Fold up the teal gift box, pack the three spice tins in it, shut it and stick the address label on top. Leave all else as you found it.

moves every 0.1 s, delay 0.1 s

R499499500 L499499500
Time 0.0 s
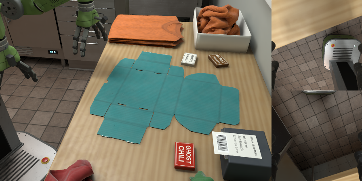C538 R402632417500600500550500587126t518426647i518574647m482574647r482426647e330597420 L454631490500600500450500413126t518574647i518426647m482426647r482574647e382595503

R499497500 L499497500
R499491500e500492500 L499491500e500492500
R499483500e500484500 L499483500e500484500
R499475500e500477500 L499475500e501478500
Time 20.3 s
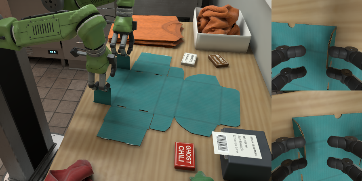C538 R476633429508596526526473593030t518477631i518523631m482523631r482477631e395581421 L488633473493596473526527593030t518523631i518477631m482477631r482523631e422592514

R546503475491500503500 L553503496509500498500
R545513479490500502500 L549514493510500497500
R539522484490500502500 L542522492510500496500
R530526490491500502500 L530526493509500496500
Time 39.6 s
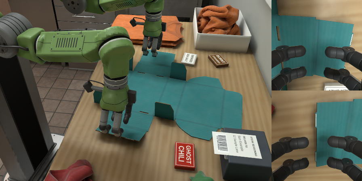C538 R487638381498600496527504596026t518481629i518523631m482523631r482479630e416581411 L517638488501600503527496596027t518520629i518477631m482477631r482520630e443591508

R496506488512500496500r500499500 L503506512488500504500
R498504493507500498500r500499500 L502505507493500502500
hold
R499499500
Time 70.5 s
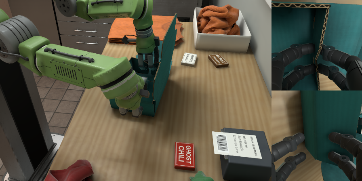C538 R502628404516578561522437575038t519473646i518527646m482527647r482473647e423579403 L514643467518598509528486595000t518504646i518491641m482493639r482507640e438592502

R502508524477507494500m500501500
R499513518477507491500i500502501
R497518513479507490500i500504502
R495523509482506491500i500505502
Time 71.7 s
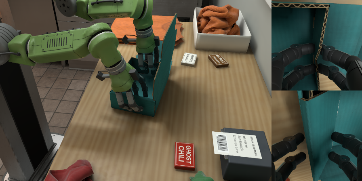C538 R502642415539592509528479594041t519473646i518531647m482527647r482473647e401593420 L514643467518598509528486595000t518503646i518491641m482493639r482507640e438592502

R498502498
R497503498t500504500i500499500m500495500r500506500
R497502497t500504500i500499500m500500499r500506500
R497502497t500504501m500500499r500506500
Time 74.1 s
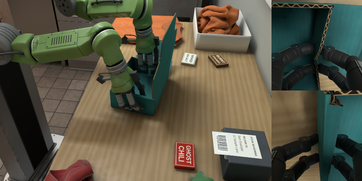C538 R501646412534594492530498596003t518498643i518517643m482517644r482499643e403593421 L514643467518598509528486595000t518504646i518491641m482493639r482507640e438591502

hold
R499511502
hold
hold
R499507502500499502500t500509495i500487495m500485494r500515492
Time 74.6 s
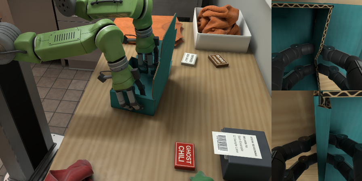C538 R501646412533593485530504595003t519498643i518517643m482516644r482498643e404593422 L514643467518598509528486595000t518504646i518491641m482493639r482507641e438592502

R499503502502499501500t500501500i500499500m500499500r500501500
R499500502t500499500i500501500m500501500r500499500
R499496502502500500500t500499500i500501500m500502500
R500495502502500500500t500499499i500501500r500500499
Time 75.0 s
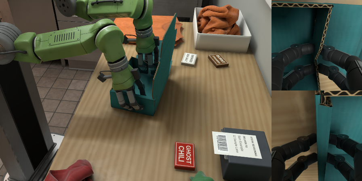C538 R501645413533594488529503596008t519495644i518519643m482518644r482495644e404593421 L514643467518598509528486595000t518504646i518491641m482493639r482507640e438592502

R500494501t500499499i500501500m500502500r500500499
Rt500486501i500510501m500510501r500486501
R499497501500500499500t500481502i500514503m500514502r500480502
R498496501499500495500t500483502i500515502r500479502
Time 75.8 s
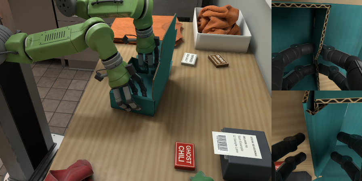C538 R501641413547587485530500596050t519475646i518541647m482531647r482474647e396594422 L514643467518598509528486595000t518503646i518491641m482493639r482507640e438592502

R497491501493500478500i500497500m500495500
R498491500493500478500i500495500
R498492500493500479500i500494500
R498493501494500481500i500493500
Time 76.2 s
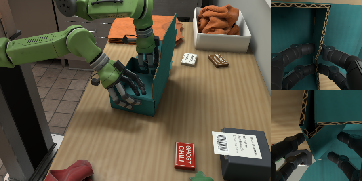C538 R501637413570568478530500595049t519475647i518540647m482526647r482475647e382597421 L514643467518598509528486595000t518503646i518491641m482493639r482507640e438591502

R498495501495500484500i500493499
R498497501496499488500i500494499
R499498501497499493500i500495499
R499499500
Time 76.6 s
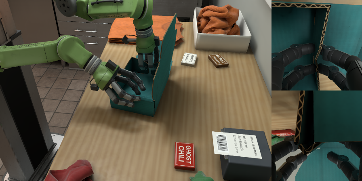C538 R501635413582551475529500596044t519475647i518535647m482525647r482475647e373599420 L514643467518598509528486595000t518503646i518491641m482493639r482507640e438591502

hold
R499500500500500499500
hold
Ri500497500
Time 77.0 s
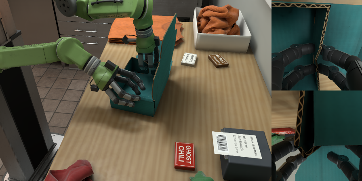C538 R501635413583550475529500596043t519475647i518534646m482525647r482475647e372599420 L514643467518598509528486595000t518503646i518491641m482493639r482507640e438591502

Ri500497500
hold
R499499500500501500500t500505500i500499500m500495500r500506500
R498499501i500501500
R498499501500501500500t500505500i500501500m500494500r500506500
R498499500501501500500t500505500i500499500m500494500r500506500
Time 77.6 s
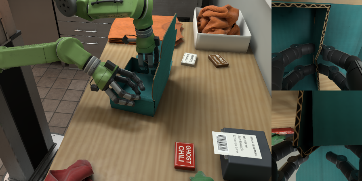C538 R500634413583550474530500596040t519479647i518534647m482522647r482479647e372599420 L514643467518598509528486595000t518503646i518491641m482493639r482507640e438591502

R499499499502500499500t500505500i500499500m500495500r500506500
R499499499503500499500t500505500i500499500m500494500r500506500
R499500499503500499500t499500500m500494500r500506500
R499500500503500499500t500499500m500494500r500506500
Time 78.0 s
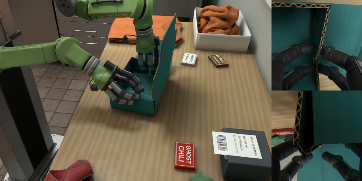C538 R500634413583550475530497595036t519484647i518535647m482516647r482486647e372599420 L514643467518598509528486595000t518503646i518491641m482493639r482507640e438591502

R499500500503500499500m500494500r500506500
R499499500502500499500m500494500r500506500
R499499500502500499500m500494500r500505500
R499500500503500499500t500505498i500494499m500495497r500506497
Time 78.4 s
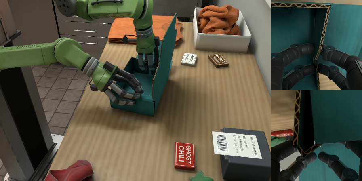C538 R500634413584550477530493595037t518482647i518535647m482509647r482493647e371599420 L514643467518598509528486595000t518503646i518491641m482493639r482507640e438591502

Rt500510496i500486497m500489493r500512493
Rt500511496i500486497m500488493r500513493
Rt500510497m500488494
Rt500508497i500493499m500487494r500513494
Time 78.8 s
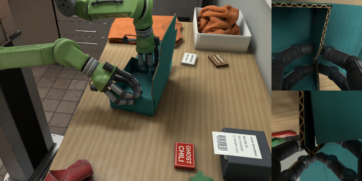C538 R500634413584550478530490595023t518487645i518527645m482507646r482495646e371599420 L514643467518598509528486595000t518503646i518491641m482493639r482507640e438591502

Rt500507497i500493499m500485494r500514493
Rt500507498i500492499r500515493
Rt500508497m500484493r500516493
Rt500508497i500492498m500483492r500517492
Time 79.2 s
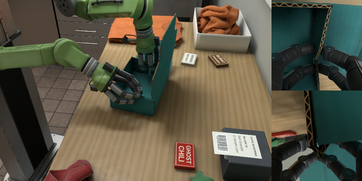C538 R500634413584550478530490595017t518490645i518524645m482506646r482495646e371599420 L514643467518598509528486595000t518503646i518491641m482493639r482507640e438592502

R499500500t500509496i500491497m500481491r500519491
R499502500i500490497
R499505501m500480490r500520490
R499506501t500509496i500489497m500478489r500522488
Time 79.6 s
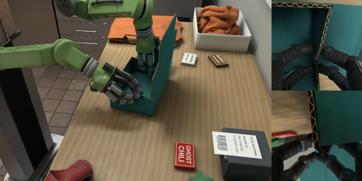C538 R500635412584550478530490595013t518493644i518521644m482506646r482495647e371599420 L514643467518598509528486595000t518503646i518491641m482493639r482507640e438592502

R499508501t500511495i500487496m500475487r500525486
R499510501t500513494i500486495m500473484r500527484
R499512501t501514493i500486494m500470482r500530481
R498514501
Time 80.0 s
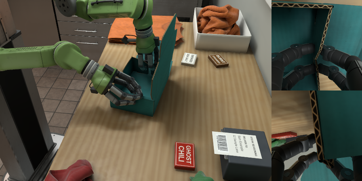C538 R500636412585549478530490595006t518495644i518516643m482506647r482496647e371599420 L514643467518598509528486595000t518503646i518491641m482493639r482507640e438591502

R498517501i500485493
R498519501i500485494
R498521501
R498521501
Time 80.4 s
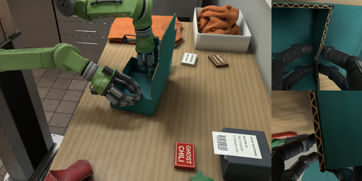C538 R500637412586547478530489595004t518495643i518515643m482505646r482496647e371600420 L514643467518598509528486595000t518503646i518491641m482493639r482507641e438591502

R498522501
hold
hold
hold
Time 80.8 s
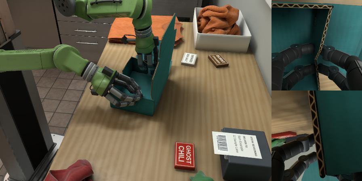C538 R500637412586546478530489595004t518495644i518515643m482505646r482496647e371600420 L514643467518598509528486595000t518503646i518491641m482493639r482507641e438592502

R498524500
R498525500
R498526500
hold
hold
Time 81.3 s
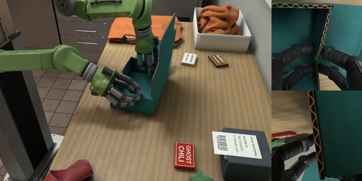C538 R500637412586545479529489595004t518495644i518515643m482505646r482496647e371600421 L513642467518598509528486595000t518503646i518491641m482493640r482507641e438592502

hold
R498527500
R498529500
hold
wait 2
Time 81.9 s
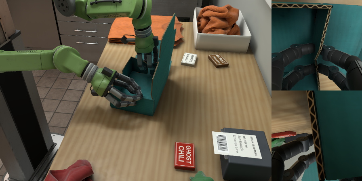C538 R500637412587545479529489595004t518495644i518514642m482505646r482496647e371600421 L513642467518598509528486595000t518503646i518491641m482493640r482507641e438592502

R497523500503500505500t500507497i500493498m500484493r500516492
R497517500505500505500t500501500i500499500m500499500r500501500
R498511500t500499500i500501500m500501500r500499500
R498505501t500499500i500501500m500502500r500499500
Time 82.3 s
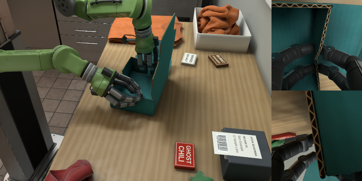C538 R500637412587546481529485594006t517493644i518515643m482506646r482494648e370600421 L513643467518598509528486595000t518503646i518491641m482493639r482507641e438592502

R498501501t500498499i500502500m500503500r500499499
R499498502t500498500i500502500r500499499
R499494504495500503500t501490501i500511502m500516501r500489499
R500492505491500503500t501486502i500516503m500524501r500483500
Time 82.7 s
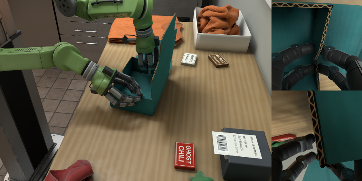C538 R500636413585549480530486594013t517490644i518520644m482506645r482491647e370599421 L514643467518598509528486595000t518503646i518491641m482493639r482507641e438592502

R501494504490500503500t501487502i500517503m500524501
R501497502492500503500i500515501m500509500
R500499501495500502500i500510501m500499500
Ri500506500
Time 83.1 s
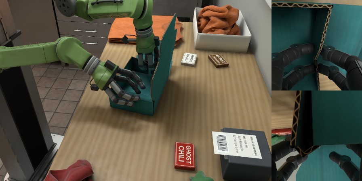C538 R500634414583550474530499595047t519476646i518539647m482529647r482475647e372599420 L514643467518598509528486595000t518503646i518491641m482493639r482507641e438592502

Rt500499500
Ri500500499
Ri500498500
Ri500497500
Rt500502500i500498500m500497500r500504499
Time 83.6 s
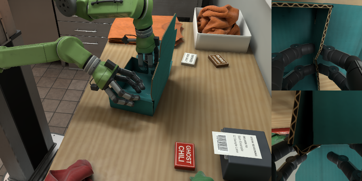C538 R500634414583550474530500595051t519475646i518542646m482525647r482475647e372599420 L514643467518598509528486595000t518503646i518491641m482493639r482507641e438592502

Rt500505500i500495500m500495500r500506499
Rm500495500r500506500
Rt500505500i500495500m500495500r500505500
Rt500504500i500495500m500495500r500505500
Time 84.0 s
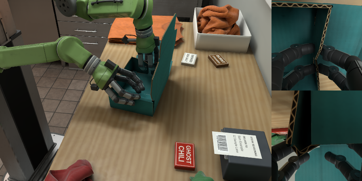C538 R500634414583550474530500595045t519480646i518540647m482520647r482480647e372599420 L514643467518598509528486595000t518503646i518491641m482493639r482507641e438591502

Rt500505500i500495500m500495500r500505500
Rt500499500i500500499m500495500r500505500
Ri500501500m500495500r500505500
Rm500495500r500505500
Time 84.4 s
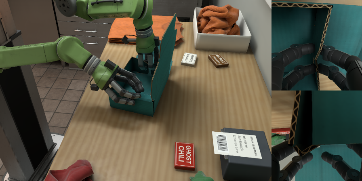C538 R500634414583550474530500595042t519481647i518539646m482515647r482486647e372599420 L514643467518598509528486595000t518503646i518491641m482493639r482507641e438591502

Rm500495500r500505500
Rm500495500r500505500
R499499500m500495500r500505500
Rm500495500r500505500
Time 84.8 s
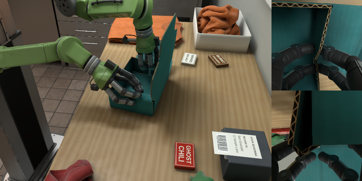C538 R500634414583550474530500595044t519480647i518540647m482509647r482492647e372599420 L514643467518598509528486595000t518503646i518491641m482493639r482507641e438592502

Rt500505498i500493499m500495497r500506497
Rt500512495i500481497m500485491r500516491
Rt500519492i500470493m500475485r500525484
Rt500512495i500482496m500481490r500518489
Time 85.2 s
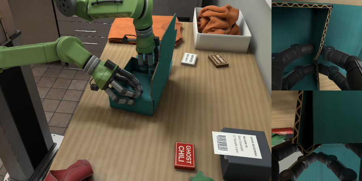C538 R500634414583550474530500595028t519486644i518530645m482506645r482495646e372599420 L514643467518598509528486595000t518503646i518491641m482493639r482507641e438592502

R499499500501500499500t500505500i500499501m500487495r500513495
R499499500503500499500t500504500i500503502m500485494r500515494
R499499499504500498500t500503500i500503501m500486494r500514494
R499500499504500498500t500505499i500498500m500484494r500516494
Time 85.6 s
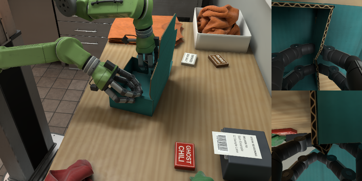C538 R500634413583550475530497595017t519491644i518524645m482506646r482495646e372599420 L514643467518598509528486595000t518503646i518491641m482493639r482507641e438592502

R499500500504500499500i500497499m500483493r500516493
R499500500504500499500i500496499r500517493
R499500500504500499500t500506498i500494499m500481491r500519491
R499500500504500498500t500508496i500491498m500478489r500522489
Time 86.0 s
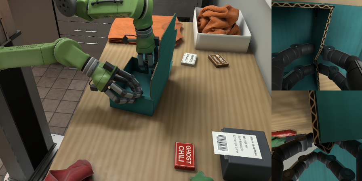C538 R500634413584550478530491595017t519492645i518525645m482506647r482495647e371599420 L514643467518598509528486595000t518503646i518491641m482493639r482507641e438592502

R499500500504500498500t500510495i500488496m500475487r500525486
R499500500503500499500t500511494i500486495m500473484r500527484
R499499501502500499500t500513493i500485495m500470482r500530482
Rt500514493i500484495m500468480r500532480
